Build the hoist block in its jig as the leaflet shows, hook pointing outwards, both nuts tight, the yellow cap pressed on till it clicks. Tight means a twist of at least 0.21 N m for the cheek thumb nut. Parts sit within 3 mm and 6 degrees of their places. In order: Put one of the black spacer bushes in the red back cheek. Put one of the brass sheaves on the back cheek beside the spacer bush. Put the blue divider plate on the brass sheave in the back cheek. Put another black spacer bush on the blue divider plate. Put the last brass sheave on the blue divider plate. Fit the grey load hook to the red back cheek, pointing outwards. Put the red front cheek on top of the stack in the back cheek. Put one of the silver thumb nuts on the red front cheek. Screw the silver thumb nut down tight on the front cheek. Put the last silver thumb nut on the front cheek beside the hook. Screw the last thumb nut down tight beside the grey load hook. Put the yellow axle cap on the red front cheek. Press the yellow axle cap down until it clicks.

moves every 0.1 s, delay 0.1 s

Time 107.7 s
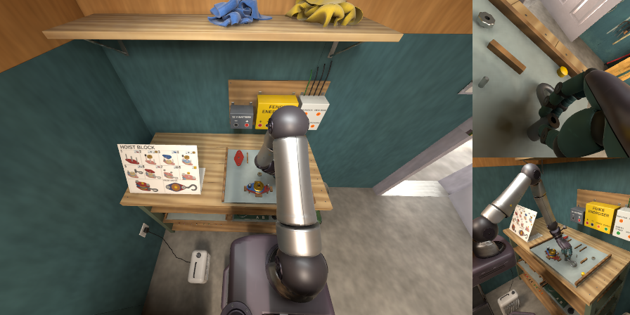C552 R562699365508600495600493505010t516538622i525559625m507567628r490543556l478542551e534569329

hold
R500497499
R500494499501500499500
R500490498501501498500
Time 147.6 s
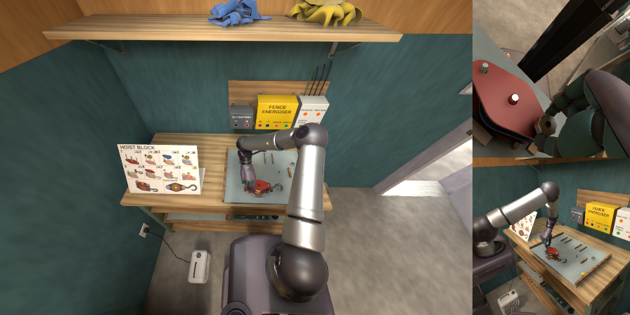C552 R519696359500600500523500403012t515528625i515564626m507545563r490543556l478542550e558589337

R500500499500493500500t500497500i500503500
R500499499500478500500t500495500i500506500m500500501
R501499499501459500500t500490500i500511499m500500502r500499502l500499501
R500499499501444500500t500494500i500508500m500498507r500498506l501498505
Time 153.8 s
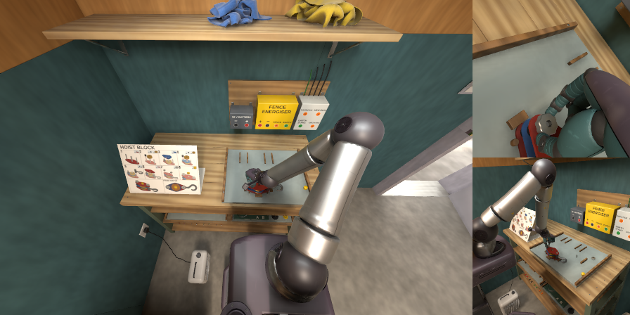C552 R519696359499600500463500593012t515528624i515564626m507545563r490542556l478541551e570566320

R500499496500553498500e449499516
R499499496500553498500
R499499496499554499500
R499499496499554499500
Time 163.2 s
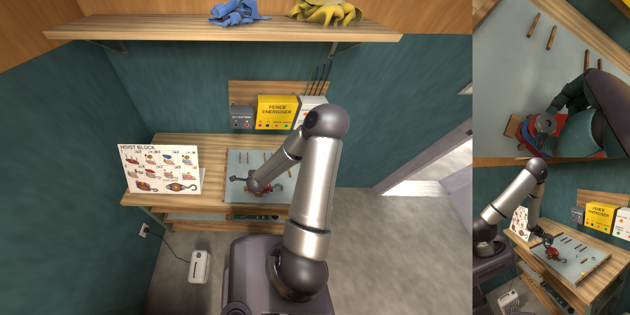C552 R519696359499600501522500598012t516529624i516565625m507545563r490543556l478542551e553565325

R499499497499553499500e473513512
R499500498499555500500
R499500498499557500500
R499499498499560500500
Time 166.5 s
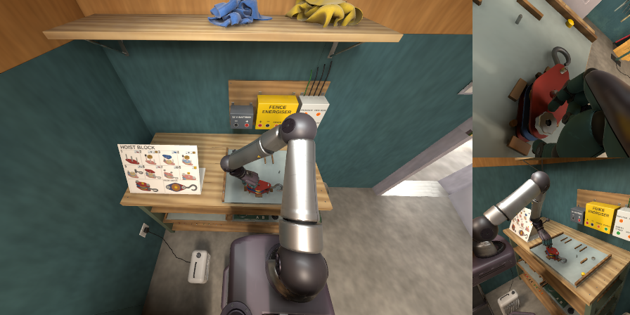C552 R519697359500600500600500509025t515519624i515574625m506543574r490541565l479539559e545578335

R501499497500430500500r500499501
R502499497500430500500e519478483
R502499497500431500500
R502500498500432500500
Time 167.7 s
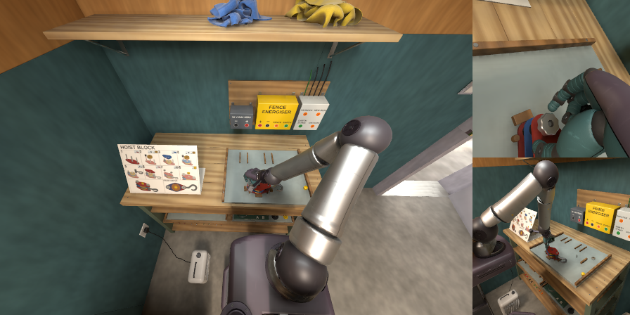C552 R519697359500600500433500574025t515519624i515574625m506543574r490540566l479539559e577569318

R503499503500439500500e553554491
R502499502500435501500
R501499502500432501500
R501499501500431501500
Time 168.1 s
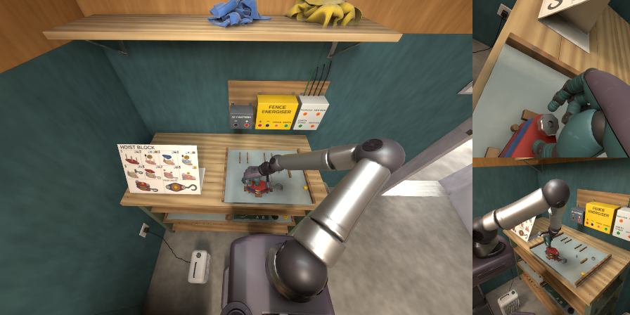C552 R519696359501600500401501513025t515519624i515574625m506543574r490540566l479539559e594583315

R500498501500430501500
R499499501499429500500
R499499500499429500500
R498500500499433500500
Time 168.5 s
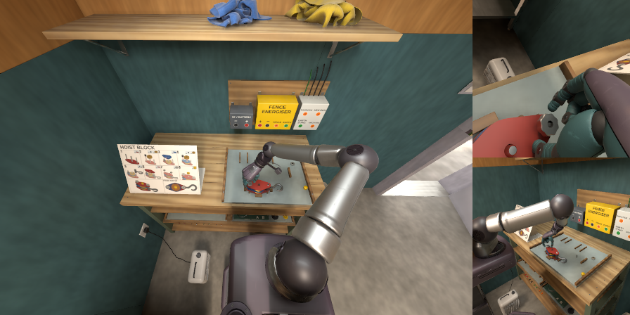C552 R519696359500600501421501439025t515519624i515574625m506543574r490540566l479539559e593598323

R498499500499451500500
hold
hold
hold
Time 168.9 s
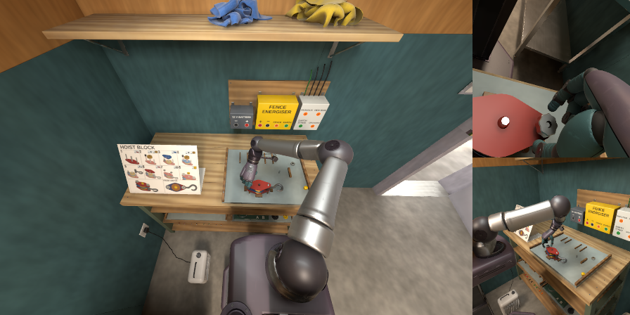C552 R519696359500600500462500408025t515519624i515574625m506543574r490540566l479539559e582602332

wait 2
R500499499500500500500
Rt500506500i500496500
R501499499500499500500t500512500i500489500
R500500499500498500500t500512500
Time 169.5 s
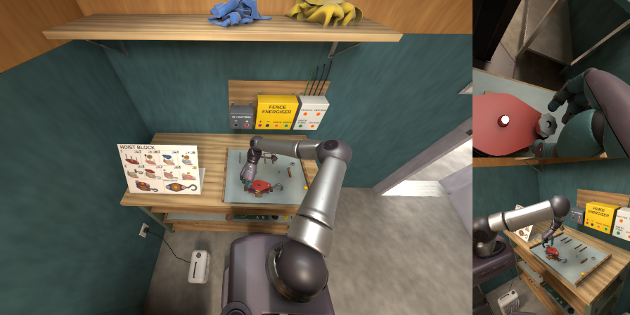C552 R519696359500600500463500407023t515520624i515574625m506543574r490540566l479539559e580602332

R500500499500499500500t500510500i500489500
R500500499500501500500t500501499i500500499m500500499
R500500499500502500500t501505498i501497499m500500498r500500498l500500499
R500500499500507500500t501510496i502493497m500500497r500500497l501500497
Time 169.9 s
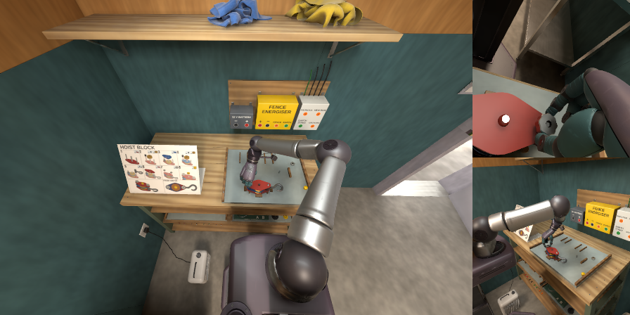C552 R519696359500600500464500407012t515528625i515565626m506543574r490540566l479539559e580602333

R500499499500524500500m500500497
R501498499500543500500t501511497i501490497m500500497r500500497l501501497
R501498499501559500500i500491498m500500497r500500497
R501498499501567501500m500500497l500500498
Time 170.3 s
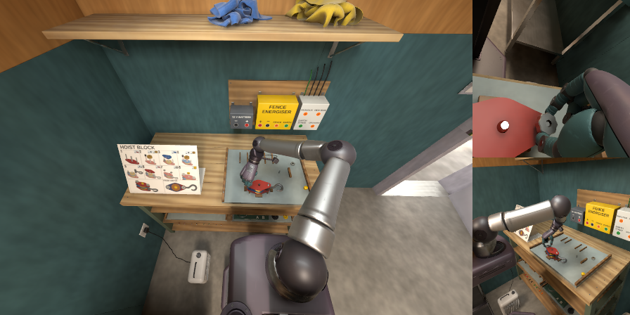C552 R519696359500600500445500417011t515528624i516565624m506543571r490540563l479540556e584601330

R502498499500571501500m500500497r500500497l500500498
R502499499500571501500
R502499500500567501500m500500497r500501497l500501498
R502499500500561501500
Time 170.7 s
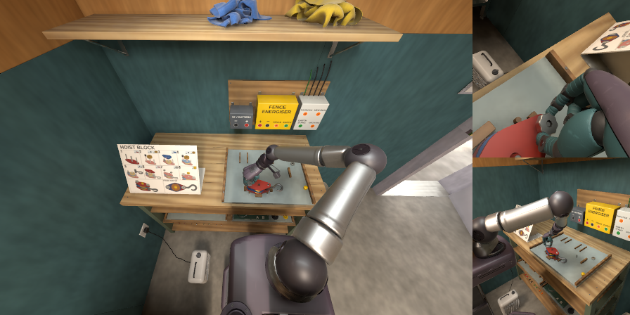C552 R519696359501600500403500477011t514529624i515565625m506544567r490540559l479540554e595593319

R502499500501555500500m500500497l500501498
R501499499501551500500t502510498m500501498r499501499
R501499499501547500500
R501499499501546500500
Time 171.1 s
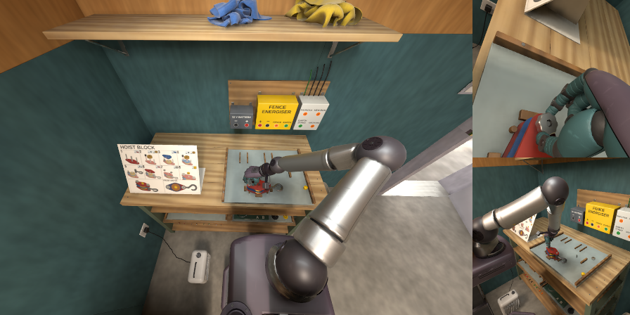C552 R519697359500600499409500541011t515529624i515565625m507544564r490541557l478541552e592580315

R502499499501545500500m500501499r500501499
R502499499501546499500
R502499499500547499500
R502499499500548499500e442484516
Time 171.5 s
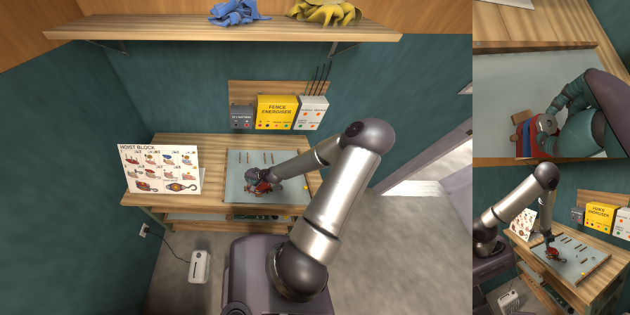C552 R519697359499600500441500581011t515529624i515565625m506545563r490542556l478541551e577569318

R501499498500549499500
R501500497501551499500
R501500497500552499500e448499514
R500499497500553499500
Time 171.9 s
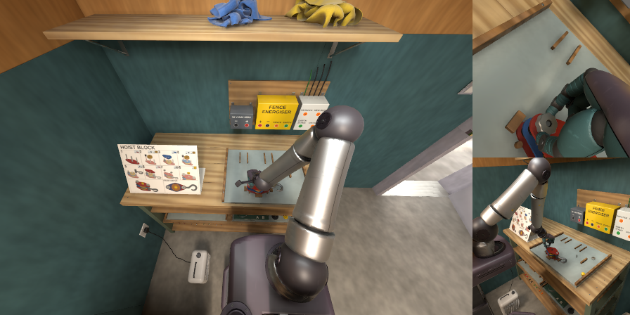C552 R519697359499600500491500600011t515529624i515565625m506545562r490542556l478541551e559564323

R500499497500554499500e460506511
R500499497500554499500
R500500497499554499500
R500500497499555500500
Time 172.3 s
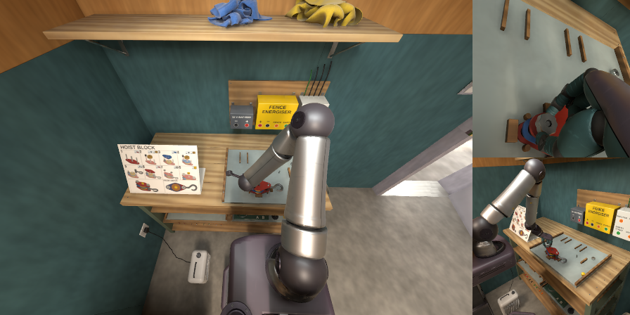C552 R519697359499600501549499587011t515529624i515565625m506545562r490542556l478541551e546566327

R500500497499557500500
R500499497499559500500e492522515
R500499498499563500500
R500499498499566500500
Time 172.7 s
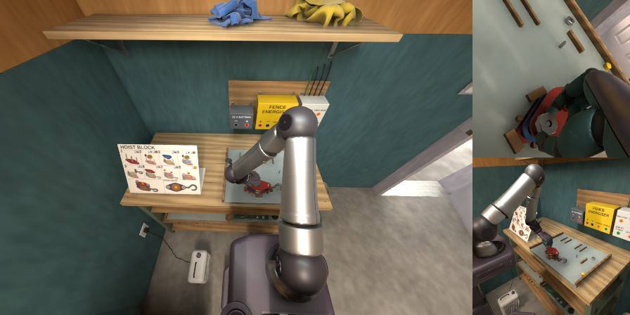C552 R519697359500600501591500542011t515529624i515565625m506545562r490542556l478541551e540571331

R500499499499569501500
R500499499499571501500
R500499499499572501500
R500499499499572500500
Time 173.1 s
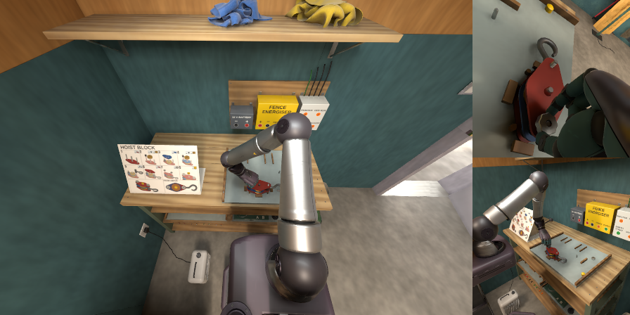C552 R519697359500600501595500468011t515529624i515565625m506545562r490542556l478541551e542579335

R500499499500571500500
R501500498500568500500e540520503
R501499498500549501500
R501499499499528501500
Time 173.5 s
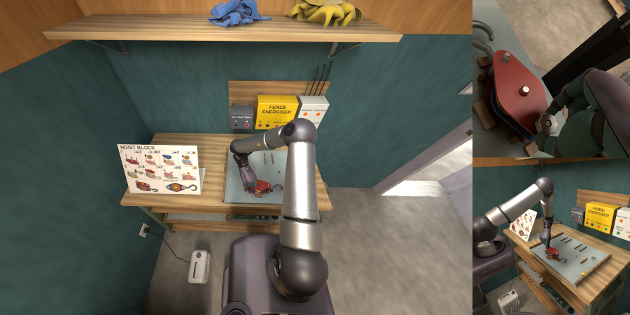C552 R519697359501600501543500410011t515529624i515565625m506545562r490542556l478541551e550585338

hold
hold
hold
hold
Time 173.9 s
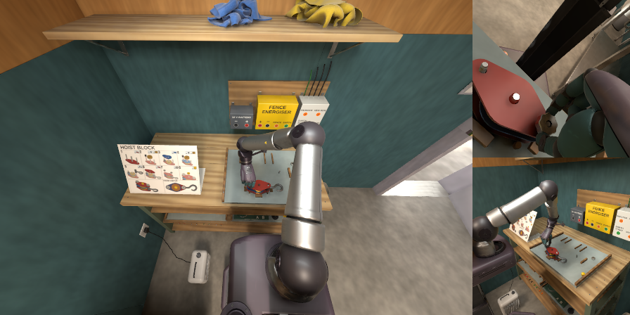C552 R519697359500600500520500402012t515529624i515565625m506545562r490542556l478541551e555588338

R500499498501499500500t501505499i500495499
R500499498501497500500t500499500i500499500
R500499498500496500500t500498500i500502500
R500500499500493500500t500496500i500504500
R501500499500478500500t500492500i500509500m500500502r500499502l500499501
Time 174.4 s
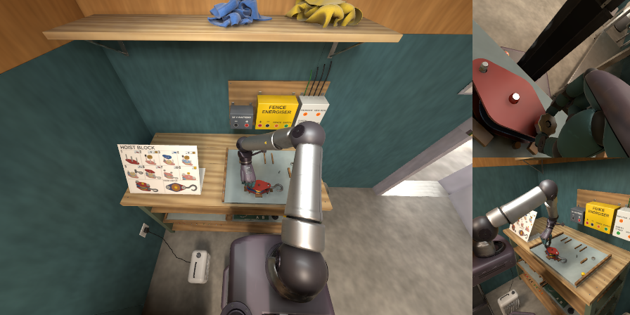C552 R519697359500600500522500402014t515527624i515566625m506545562r490542556l478541551e555588338

R501499499500460500500i500507500m500499506r500497503l501497503
R500499499500444500500t500496500r500499506l500498505
R499499499500435500500m500500506r500499504l500499503
R500499499500431500500m500500506r500500503l500500502
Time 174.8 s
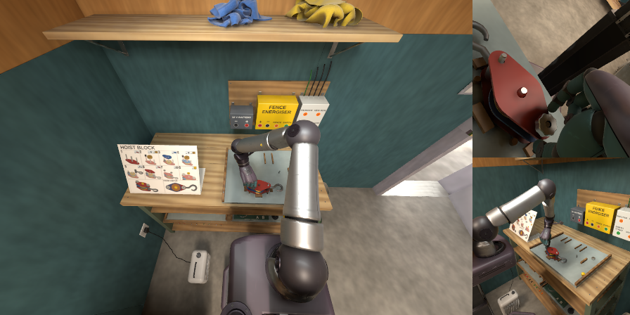C552 R519697359500600500554500416025t515519624i515574625m506544567r490540560l479539554e550586338

R500499499500430500500m500499505r500500502l501500502
R501499498500430499500r500500502
R500499498501430499500r500500502
R500499497501430500500m500500501r500500502l500500502
